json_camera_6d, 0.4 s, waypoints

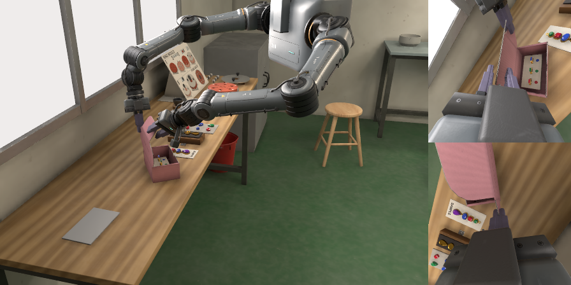R -293 -53 1618, 13 99 11, -94 16 -31, 1. L -214 -39 1460, -69 27 67, 70 49 51, 28. Base. Camera 767, -1 -91 -42
{"right": {"position": [-0.293, -0.053, 1.618], "rotation": [0.326, 0.059, -0.944, -0.937, 0.157, -0.313], "gripper": 0.001}, "left": {"position": [-0.214, -0.039, 1.460], "rotation": [0.192, -0.826, 0.529, 0.702, 0.493, 0.514], "gripper": 0.028}, "base": [0.000, 0.000, 0.000]}

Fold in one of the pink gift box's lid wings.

{"right": {"position": [-0.293, -0.052, 1.619], "rotation": [0.326, 0.061, -0.944, -0.936, 0.159, -0.313], "gripper": 0.000}, "left": {"position": [-0.198, -0.044, 1.444], "rotation": [0.188, -0.829, 0.527, 0.707, 0.487, 0.513], "gripper": 0.028}, "base": [0.000, 0.000, 0.000]}
